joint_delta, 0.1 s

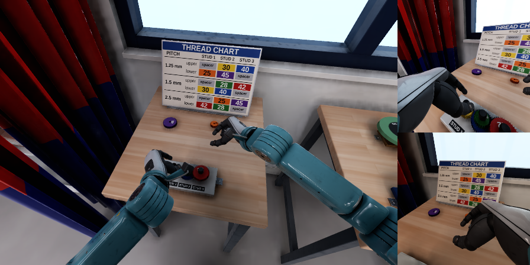R joints 32 31 -42 111 17 -58 83, 532 -84 852, 18 62 -76, 96 -28 0, 16, tips 15 25 124, 15 68 126, 7 43 74. L joints 15 13 -47 119 -28 -80 101, 462 53 830, 44 -44 -78, -75 -66 -5, 14, tips 15 -26 124, 16 -67 126, 7 -43 67. Torso joints 280. Base. Head -4 50. Camera 156 -5 1331, 64 -4 -77, -7 -100 0

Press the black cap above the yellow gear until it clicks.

R500500500500500500500499t500500500i500500500m500500500 L492503470498423510509502t500501500i500499500m500499505 B500500500
